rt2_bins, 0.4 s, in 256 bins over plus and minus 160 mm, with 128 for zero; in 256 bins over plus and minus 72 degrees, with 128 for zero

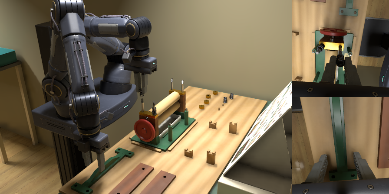R 376 -385 67, 0 1 -100, 100 0 0, 49. L 401 -125 241, 0 0 -100, -100 0 0, 15. Base. Camera 995 -989 691, -50 76 -42, 84 54 -5

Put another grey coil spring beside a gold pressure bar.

0 128 128 128 128 128 128 141 128 128 121 128 128 128 255 128 128 128
